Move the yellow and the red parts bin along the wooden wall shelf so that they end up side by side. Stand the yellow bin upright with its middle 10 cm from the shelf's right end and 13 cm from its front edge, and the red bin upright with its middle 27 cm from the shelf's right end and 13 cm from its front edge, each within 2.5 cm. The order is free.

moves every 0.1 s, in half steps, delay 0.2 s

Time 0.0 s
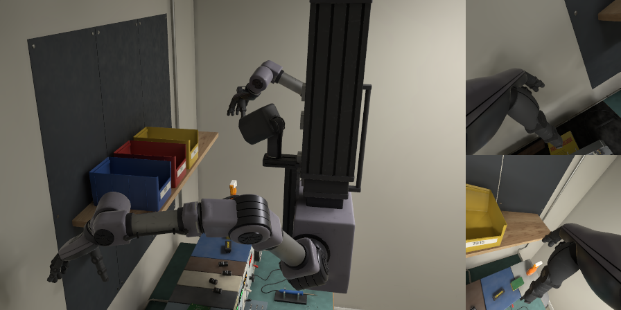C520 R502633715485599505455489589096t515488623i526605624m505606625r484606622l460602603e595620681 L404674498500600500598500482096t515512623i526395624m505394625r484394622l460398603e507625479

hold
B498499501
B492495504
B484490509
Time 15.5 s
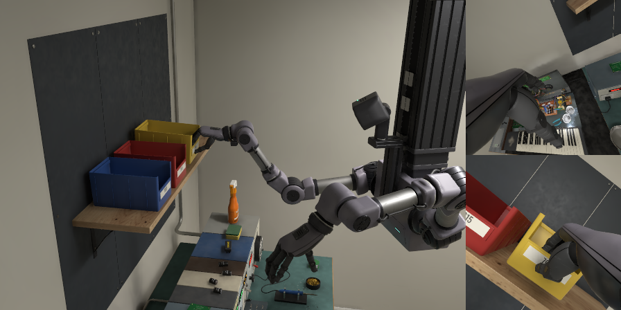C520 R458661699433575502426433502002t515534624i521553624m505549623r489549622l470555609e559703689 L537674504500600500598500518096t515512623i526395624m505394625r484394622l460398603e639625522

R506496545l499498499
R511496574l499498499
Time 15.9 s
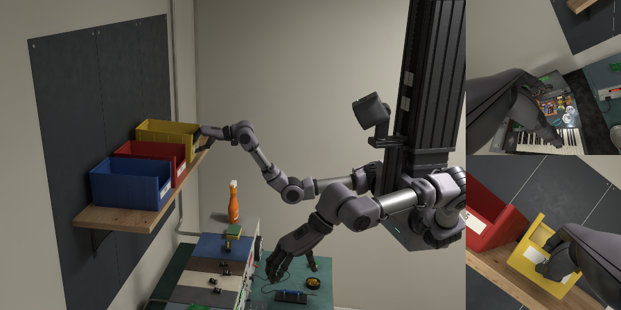C520 R459661705433574502426433502002t515534624i521553624m505549623r489549622l470555608e559704695 L537674504500600500598500518096t515512623i526395624m505394625r484394622l460398603e639625522

R518496609500500500500l499499500
R518498609499502498500i499486494l499499500
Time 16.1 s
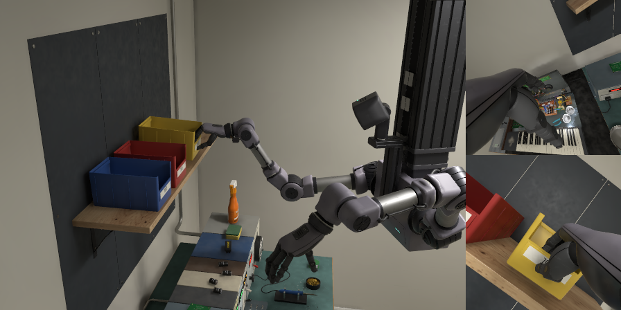C520 R460661716434575502425434502003t515534624i521554625m505549623r489549622l470555609e560703704 L537674504500600500598500518096t515512623i526395624m505394625r484394622l460398603e639625522

R518496609l499499500
R518496609500502500500r500499499l499498499
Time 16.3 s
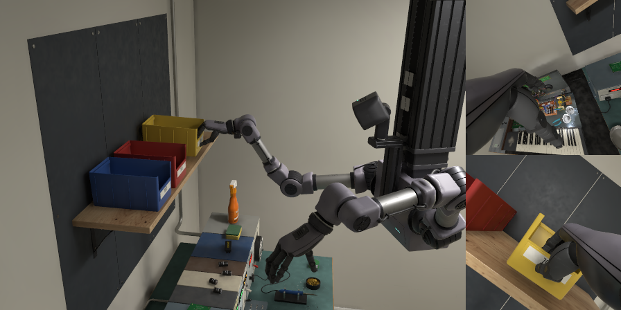C520 R462661727434575502425434502003t515534624i521554625m505549624r489549622l470556609e562702712 L537674504500600500598500518096t515512623i526395624m505394625r484394622l460398603e639625522

R519496610502500499500i499488495l499498500
R518496609501500497500i499490496r500495498l499498500
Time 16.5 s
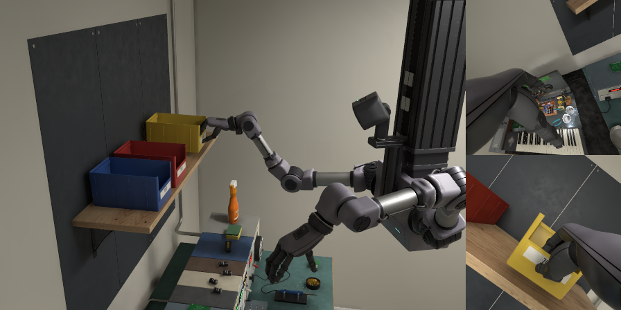C520 R464661739435576502424435503002t515534624i521553624m505549624r489549622l470556609e564699719 L537674504500600500598500518096t515512623i526395624m505394625r484394622l460398603e639625522

R518496609t504526489r500496498l499499500
R515496603500502500500i499489496l499497499
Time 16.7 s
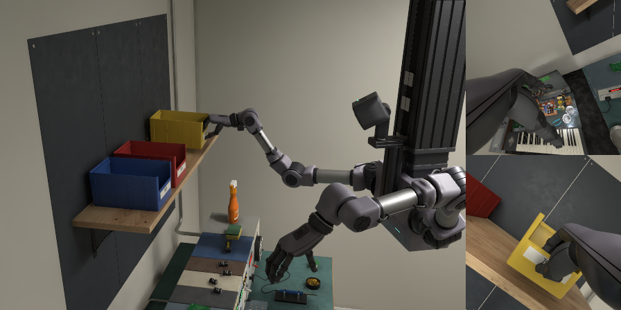C520 R466661750437577502423437503002t515534624i521553624m505549623r489549622l470555609e567695726 L537674504500600500598500518096t515512623i526395624m505394625r484394622l460398603e639625522

R515498594r500497499l499497499
R513498582m500496497r500498499l498499500
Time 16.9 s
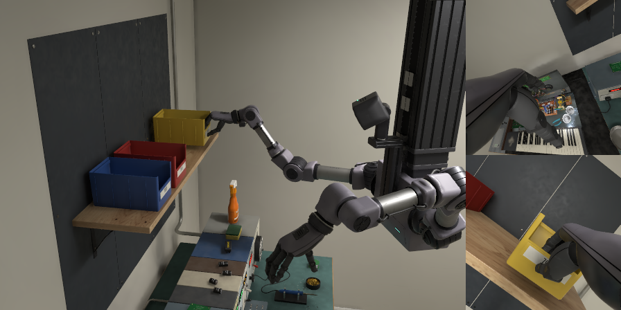C520 R468661762438578502422438503002t515534624i521553624m505549623r489548621l470555609e569691730 L537674504500600500598500518096t515512623i526395624m505394625r484394622l460398603e639625522

R514496579i499486494l499502501
R510502565
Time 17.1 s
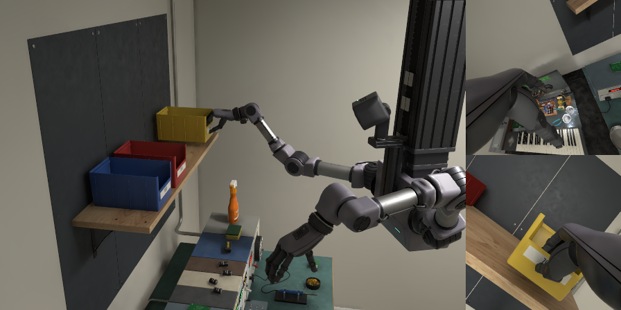C520 R470661771438579502421438504002t515534624i521554625m505549623r489548621l471554608e570686733 L537674504500600500598500518096t515512623i526395624m505394625r484394622l460398603e639625522

R506514549i499487495l500499500
R501524531
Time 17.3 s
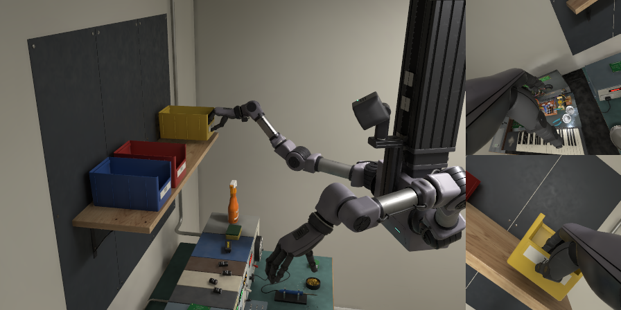C520 R471661779438579502421438504002t515534624i521554625m505549623r489548621l470555609e572681735 L537674504500600500598500518096t515512623i526395624m505394625r484394622l460398603e639625522

R497526515
R496518505
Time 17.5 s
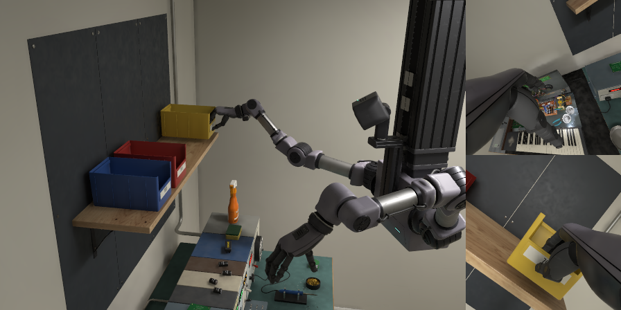C520 R472664784438579502421438504002t515534624i521554625m505549623r489548621l470555609e573680737 L537674504500600500598500518096t515512623i526395624m505394625r484394622l460398603e639625522

hold
hold
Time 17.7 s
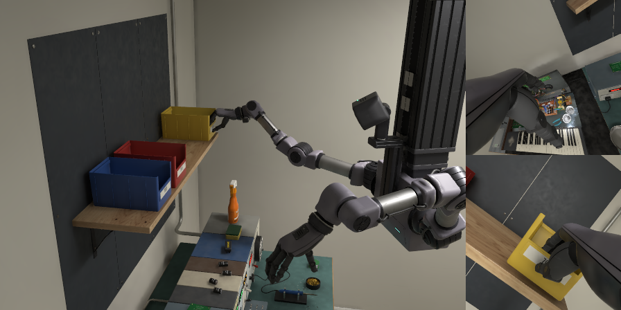C520 R472667785438579502421438504002t515534624i521554625m505549623r489548621l470554609e573682737 L537674504500600500598500518096t515512623i526395624m505394625r484394622l460398603e639625522

R500500500
hold
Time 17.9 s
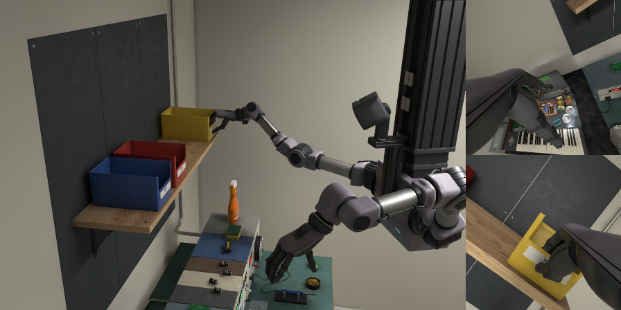C520 R472667785438578502422438504002t515534624i521554625m505549623r489548621l470554609e573682737 L537674504500600500598500518096t515512623i526395624m505394625r484394622l460398603e639625522

hold
R498500501500500500500t502513496i500494498m500497499r500499499
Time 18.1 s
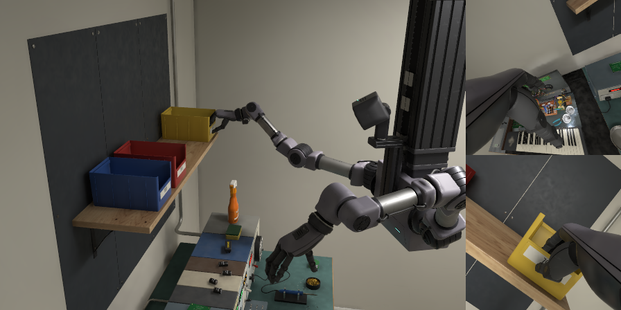C520 R472667785438578502422438504002t515534624i521554625m505549623r489548621l470554609e573682737 L536674504500600500598500518096t515512623i526395624m505394625r484394622l460398603e639625522

R498498501t500499500i500500501m500499500r500499500
Ri500501500m500501500r500501500l500501500
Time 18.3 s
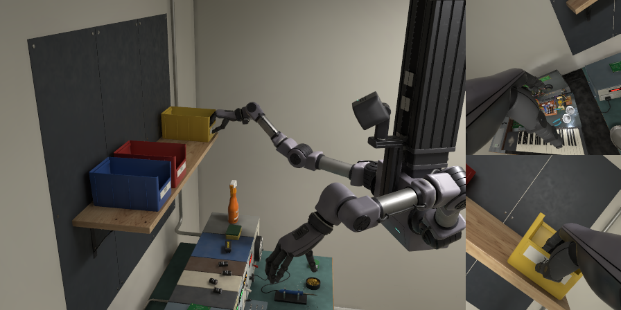C520 R472667785438579502422438504002t515534624i521554625m505549623r489548621l470554609e573682737 L536674504500600500598500518096t515512623i526395624m505394625r484394622l460398603e639625522

R500496500
R500496500t500501500i500500499m500502500r500502500l500502500
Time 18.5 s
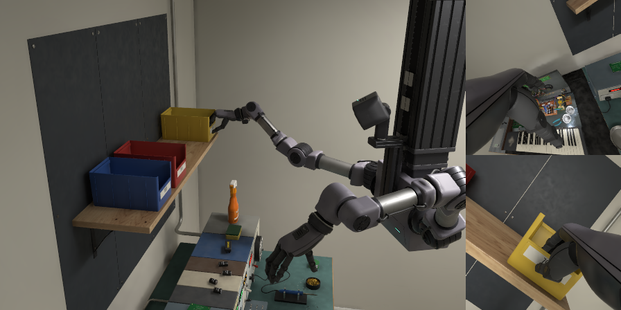C520 R471667785439579502421439504006t515532624i521556626m505550624r489548621l470554609e573681737 L536674504500600500598500518096t515512623i526395624m505394625r484394622l460398603e639625522

R500492500t500500499r500502500l500502500
R502480499500500500500t500497499i500505500m500505500r500505500l499505500
